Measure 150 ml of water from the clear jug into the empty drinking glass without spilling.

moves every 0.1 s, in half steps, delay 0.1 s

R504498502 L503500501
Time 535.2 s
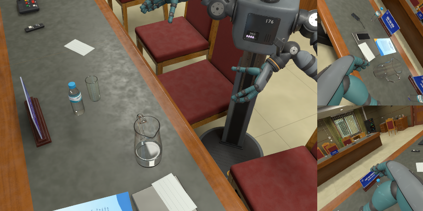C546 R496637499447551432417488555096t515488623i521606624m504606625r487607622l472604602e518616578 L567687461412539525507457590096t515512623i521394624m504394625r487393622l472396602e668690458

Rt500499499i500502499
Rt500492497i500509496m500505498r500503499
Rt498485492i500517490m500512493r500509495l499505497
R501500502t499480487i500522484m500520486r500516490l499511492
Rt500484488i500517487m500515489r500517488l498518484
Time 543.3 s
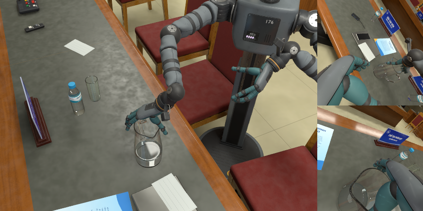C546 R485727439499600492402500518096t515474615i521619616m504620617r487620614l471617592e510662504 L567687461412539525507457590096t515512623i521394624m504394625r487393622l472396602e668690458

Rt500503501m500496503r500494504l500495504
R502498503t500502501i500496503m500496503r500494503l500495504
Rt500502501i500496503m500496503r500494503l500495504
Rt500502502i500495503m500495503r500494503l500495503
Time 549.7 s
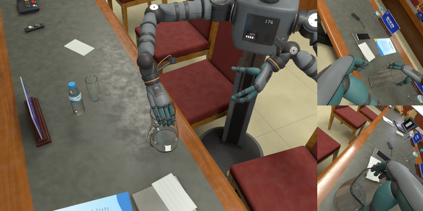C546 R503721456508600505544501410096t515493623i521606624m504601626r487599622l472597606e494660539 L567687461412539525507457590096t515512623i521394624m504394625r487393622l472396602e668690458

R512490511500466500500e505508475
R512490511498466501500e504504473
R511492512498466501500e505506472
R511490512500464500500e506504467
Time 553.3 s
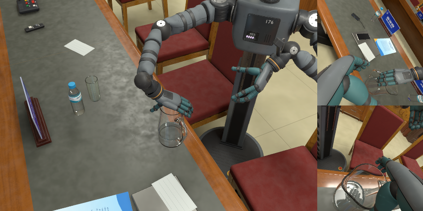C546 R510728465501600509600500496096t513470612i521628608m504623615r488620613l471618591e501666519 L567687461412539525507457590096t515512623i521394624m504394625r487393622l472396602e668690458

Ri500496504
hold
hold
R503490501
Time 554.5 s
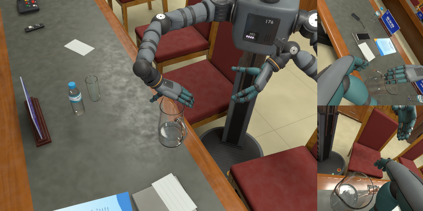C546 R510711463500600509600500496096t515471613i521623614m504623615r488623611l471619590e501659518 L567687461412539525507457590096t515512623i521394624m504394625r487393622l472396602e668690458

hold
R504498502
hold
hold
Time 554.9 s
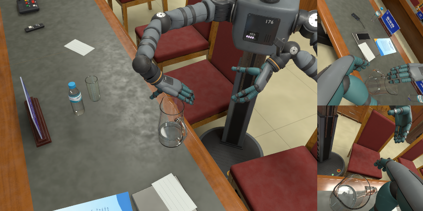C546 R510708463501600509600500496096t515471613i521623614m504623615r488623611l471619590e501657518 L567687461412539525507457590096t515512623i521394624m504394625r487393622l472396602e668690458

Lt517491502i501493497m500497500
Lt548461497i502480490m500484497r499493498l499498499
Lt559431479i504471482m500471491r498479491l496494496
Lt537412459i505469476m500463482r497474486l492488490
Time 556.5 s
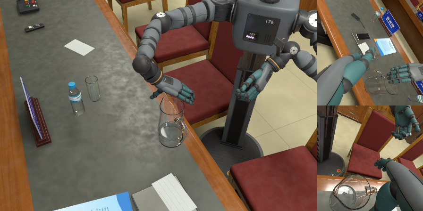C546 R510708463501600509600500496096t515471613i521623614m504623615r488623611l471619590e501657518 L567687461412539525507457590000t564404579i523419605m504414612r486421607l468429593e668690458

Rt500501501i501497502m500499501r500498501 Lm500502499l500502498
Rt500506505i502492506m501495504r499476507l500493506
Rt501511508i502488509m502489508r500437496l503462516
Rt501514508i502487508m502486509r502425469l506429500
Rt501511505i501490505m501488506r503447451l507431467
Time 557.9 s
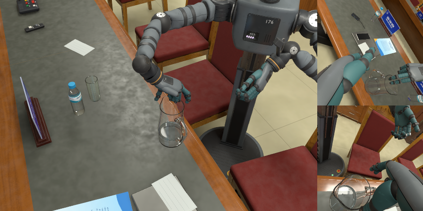C546 R510708463502599510600499494096t515489623i523604624m506605625r490540568l478539560e500658519 L567687461412539525507457590000t564404579i523420605m505416611r487422606l468431591e667690458

R487496531513530477500t500502500 L480488492499506503500
R484496537515536473500 L477486491499508503500
R482494541517540469500t500501500 L474486491499510503500
R479490543516542467500 L473484489501510504500
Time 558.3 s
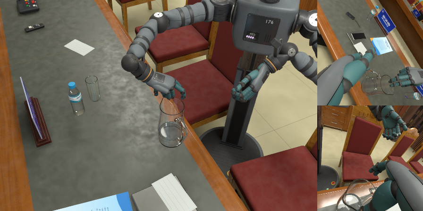C546 R507707470522596516594483472092t515493624i523600625m506600625r490540566l478539560e498661525 L562684459412538530512457590000t564404579i523420605m505416611r487422606l468431591e664689457

R474488547516542467500 L473484489502510506500
R468482549516542467500 L475484488499510506500
R464478551516542467500 L475486488501510504500
R459474554515544468500 L474486486502510506500
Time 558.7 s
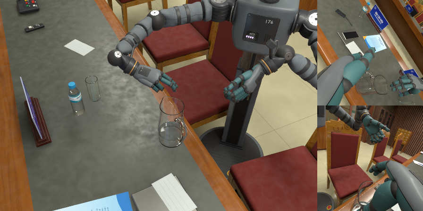C546 R502704480551584516573467440092t515493624i523600625m506600625r490540566l478539560e495664536 L556681457414535537521458588000t564404579i523420605m505416611r487422606l468431591e660688455

R455468555516544470500e497510553 L474486484502510506500
R451460555514544471500e499510552 L475488485502510506500
R446454556513546472500e500500553 L474490484503510508500
R446448552510546476500e505494554 L474490484504508507500
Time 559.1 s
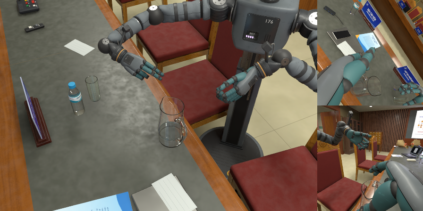C546 R492696491573568502539461417092t515493624i523600625m506600625r490540566l478539560e494666549 L549678454416530545530457585000t564404579i523420605m505416611r487422606l468431591e656687454

R449446542508544480500e504494545 L479492483504508507500
R454448531508540483500e508494536 L481494486502508506500
R464458518505532489500e507494524 L487496487502506506500
R474472508504524495500e503492515 L490498490502504503500
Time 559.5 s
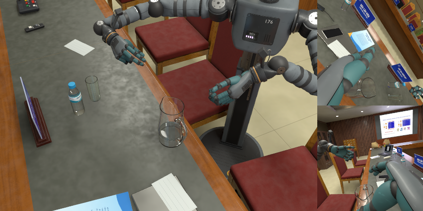C546 R479684500581555480501464407092t515493624i523600625m506600625r490540566l478539560e495663561 L543676450418525552538457582000t565404579i523420605m505416611r487422606l468431591e651687453

R479476502505522497500e505494511 L492500491502504503500
R479476502503522498500e505496511 L493498493501504504500
R479478502503522498500e505496511 L494498495501504504500
R484484501503518498500e503498508 L494498495
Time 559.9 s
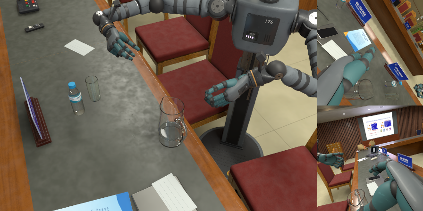C546 R472678500578553467483467407092t515493624i523600625m506600625r490540566l478539560e496661566 L540676448419522555543457579000t565404579i523420605m505416611r487422606l468431591e649687453

R489492498503514498500e502496503 L494498495501502502500
R492496496502514499500e501498502 L497498495502502503500
R492496498502514499500e502520506 L498502497501502504500e495502503
R493496500502514499500e504530509 L498500497e493498500
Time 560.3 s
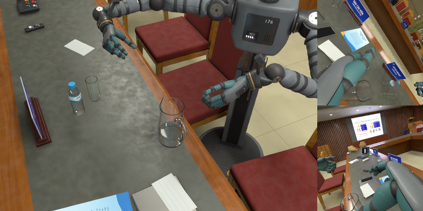C546 R468676498574553459472470409092t515493624i523600625m506600625r490540566l478539560e497660567 L538676447420519557545457578000t565404579i523420605m505416611r487422606l468431591e647687453

R491494501502516499500 L497498495501502502500
R489492502503516501500 L496500498502504503500
R490492500503516501500 L495500496
R474498498506528498500 L489500488502504506500
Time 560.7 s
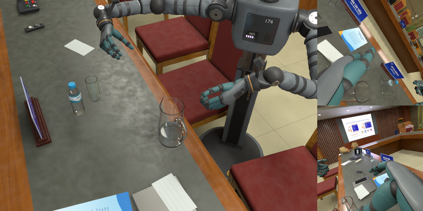C546 R464676498570553453462472412092t515493624i523600625m506600625r490540566l478539560e498665569 L537676446421517559548457576000t565404579i523420605m505416611r487422606l468431591e646687453

R452510501511544495500 L482502481502508511500
R441518509513552494500 L477506480503508512500
R439524520513556494500 L477508480503508515500
R438528533510556493500 L477508480501508516500
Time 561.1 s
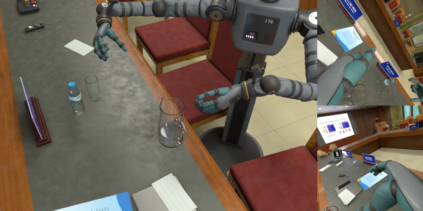C546 R453678497556555438436480426092t515493624i523600625m506600625r490540566l478539560e500671572 L533676442423511563554459573000t565404579i523420605m505416611r487422606l468431591e641688454

R440530540510554493500 L477508480501508516500
R443532551510556493500 L476506482501506519500
R447530560507556496500 L478506486499504520500
R450528568504556495500 L480506489498502518500
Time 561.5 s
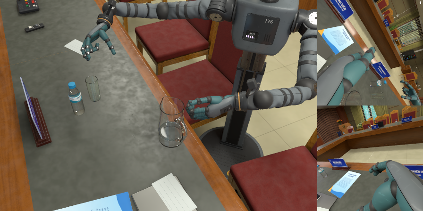C546 R437685505528558424410490459092t515493624i523600625m506600625r490540566l478539560e505678579 L527678437427500568564466569000t565404579i523420605m505416611r487422606l468431591e632691457

R454528575501556494500 L480504492498502518500
R461526582498556497500e532514536 L481502496496502519500
R467522587493556497500e536514539 L480500499495500518500e467490508
R481518593487554499500 L481498503495500518500e472486505
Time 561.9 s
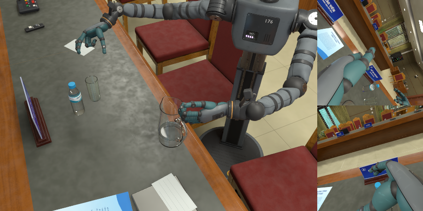C546 R425692522496559419400493501092t515493624i523600625m506600625r490540566l478539560e512683587 L521679435429490570570477567000t564404579i523420605m505416611r487422606l468431591e623692461

R492514595482552502500 L482498505495500518500e468488510
R505510586476544504500 L482498505497498517500e467490512
R518506573475534505500 L485498506496498515500e472488512
R524502556476524504500 L488498508496498512500
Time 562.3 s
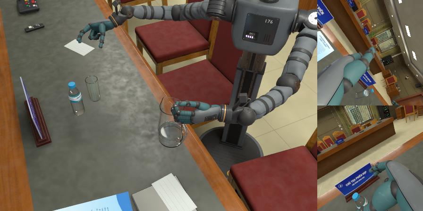C546 R421695542463548420408495539092t515493624i523600625m506600625r490540566l478539560e523690594 L516678436431483570572489568000t565404579i523420605m505416611r487422606l468431591e617690463

R523502540481516503500 L493498507498498508500
R516500523488508503500 L496500505
R507498507496502501500
L504498502
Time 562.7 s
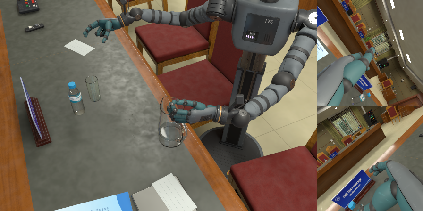C546 R425695552451535420415499552092t515493624i523600625m506600625r490540566l478539560e532698594 L514678437431480570572494569000t565404579i523420605m505416611r487422606l468431591e614689465

hold
hold
hold
L507498503
L508496504498500501500
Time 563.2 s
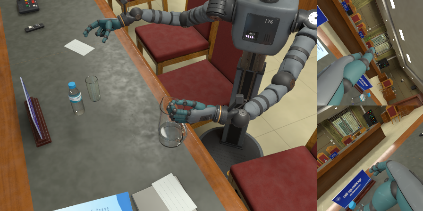C546 R425695552451535420414500552092t515493624i523600625m506600625r490540566l478539560e532698594 L514678437431480570572494569000t565404579i523420605m505416611r487422606l468431591e614689465

L508496504
hold
hold
hold
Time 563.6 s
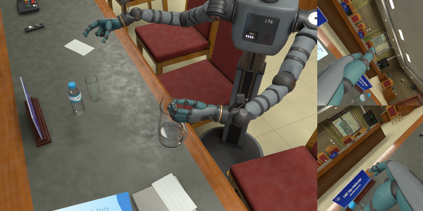C546 R425695552451535420414500552092t515493624i523600625m506600625r490540566l478539560e532698594 L514678437431480570572495569000t565404579i523420605m505416611r487422606l468431591e615690465

R503504501 L504502502
R504512502e496512498 L504510502e499508498
R504522502e496524498 L504520502e499520498
R503530501e496534498 L504530502e497530499
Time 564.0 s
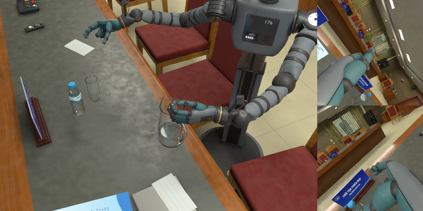C546 R425698552451535420414500552092t515493624i523600625m506600625r490540566l478539560e532699594 L514680437431480570572495569000t565404579i523420605m505416611r487422606l468431591e615690464

R503536501e496538498 L504538502e496536501
R503544501e498544497 L504546502e494540502
R504550502e498544497 L504550502e493540504
R502548503e499542498 L502546503e495540503
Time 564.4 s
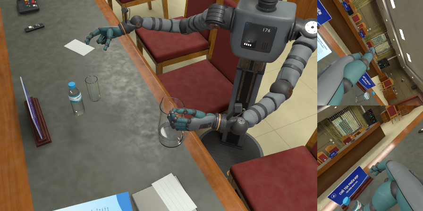C546 R425707552451535420414500552092t515493624i523600625m506600625r490540566l478539560e532708594 L514690437431480570572495569000t565404579i523420605m505416611r487422606l468431591e615699464

R502544503e498542497 L503544505e496540501
R503538501e496540498 L504538502e496538501
R503540501e496542498 L506540501e496538501
R503538501e496540498 L504538502e496538501
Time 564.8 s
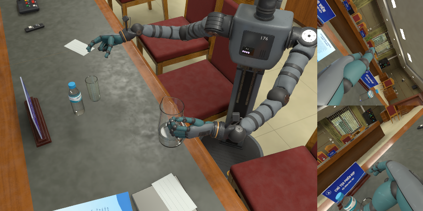C546 R425717552451535420414500552092t515493624i523600625m506600625r490540566l478539560e533718594 L514700437431480570572495569000t565404579i523420605m505416611r487422606l468431591e614709465

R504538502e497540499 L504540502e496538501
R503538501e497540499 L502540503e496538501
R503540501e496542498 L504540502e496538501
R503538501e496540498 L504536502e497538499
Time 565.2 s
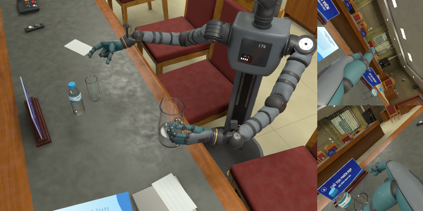C546 R425727552451535420414500552092t515493624i523600625m506600625r490540566l478539560e533727594 L514709437431480570572495569000t565404579i523420605m505416611r487422606l468431591e614718465

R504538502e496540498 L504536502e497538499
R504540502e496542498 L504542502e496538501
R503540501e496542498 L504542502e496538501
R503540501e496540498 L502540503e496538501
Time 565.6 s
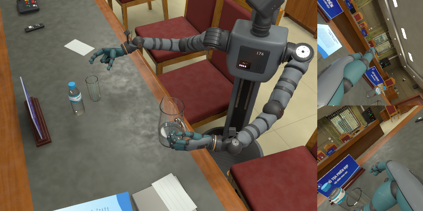C546 R425736552451535420414500552092t515493624i523600625m506600625r490540566l478539560e533736594 L514719437431480570572495569000t564404579i523420605m505416611r487422606l468431591e614727465

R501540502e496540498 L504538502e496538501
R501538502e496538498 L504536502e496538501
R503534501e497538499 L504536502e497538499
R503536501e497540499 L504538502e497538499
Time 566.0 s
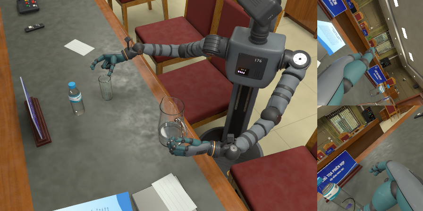C546 R425745552451535420414500552092t515493624i523600625m506600625r490540566l478539560e532746594 L514728437432480570572495569000t565404579i523420605m505416611r487422606l468431591e614737465

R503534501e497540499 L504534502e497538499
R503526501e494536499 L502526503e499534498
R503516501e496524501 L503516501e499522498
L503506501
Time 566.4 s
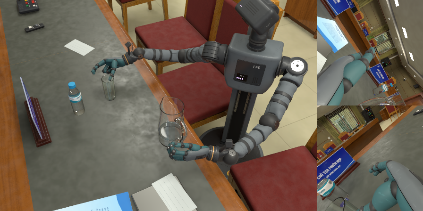C546 R425752552451535420414500552092t515493624i523600625m506600625r490540566l478539560e532754594 L514735437431480570572495569000t564404579i523420605m505416611r487422606l468431591e615745464

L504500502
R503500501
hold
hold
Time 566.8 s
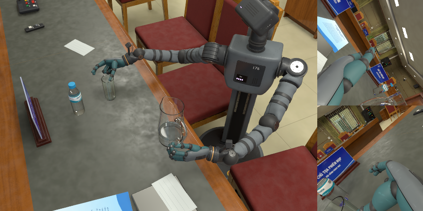C546 R425753552451535420414500552092t515493624i523600625m506600625r490540566l478539560e532755594 L514735437431480570572495569000t565404579i523420605m505416611r487422606l468431591e615747464

R519502504 L505500511
R538502506 L506500523500498500500
R553504503 L507500532e530524501
R560506496 L509498538500498500500e534520496
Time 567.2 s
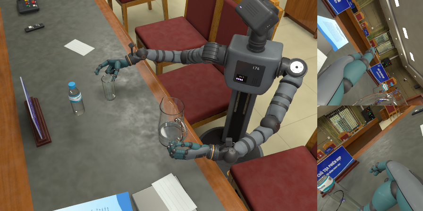C546 R430753552451535420414500552092t515493624i523600625m506600625r490540566l478539560e536757595 L515735440431480569571495570000t565404579i523420605m505416611r487422606l468431591e617750465

R549512476498500501500 L511500541500498500500e537520497
R531516457 L513500544501498502500e535522498
R503520447 L515500543
R481522447 L516500538
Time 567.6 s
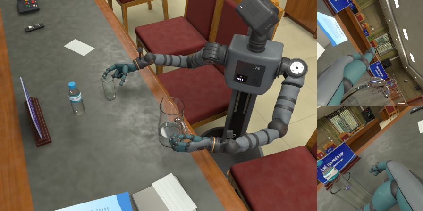C546 R439756545451534420415500552092t515493624i523600625m506600625r490540566l478539560e544763592 L517735449430480568570495571000t565404579i523420605m505416611r487422606l468431591e625754464

R475518456 L514498531500500500500
R481512465 L512500525
R488508475 L512498518
R492506484 L509498513
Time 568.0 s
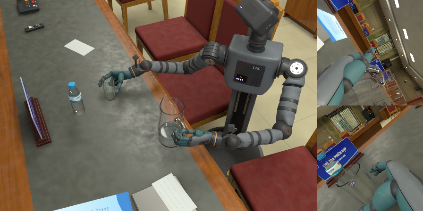C546 R433760536451534420414500552092t515493624i523600625m506600625r490540566l478539560e538768585 L519736455429480568570494571000t565404579i523420605m505416611r487422606l468431591e631757464

hold
hold
Rt500504500i500496500m500497500 Li500508496m500508496r501508496
Rt500506500i500494500m500494500 Li499513493m500514492r501513492
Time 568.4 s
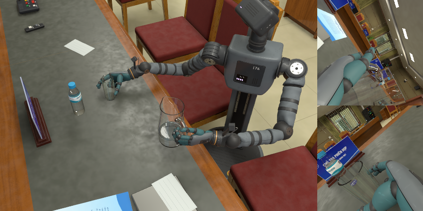C546 R432761534451534420414500552092t515493624i523600625m506600625r490540566l478539560e537768583 L520735456430480568570495571000t564404579i523420605m505416611r487422606l468431591e632758464

Rt500506500i500494500 Li499513493m500514492r501513492
Rt500506500i500494500m500495500 Li499511492m500512491r500511491
Rt500506500i500494500m500495500 Li500509491m500511490r500510490
Rt500506500i500494500m500495500 Li500508490m500509489r500509490
